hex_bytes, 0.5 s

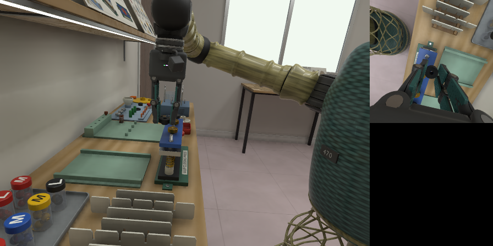R -37 146 523, -1 100 1, -100 -1 1, 27. Base. Camera 315, 2 30 95, 100 -7 0

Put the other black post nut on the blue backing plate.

8F072F8AE810805804CDC800800800
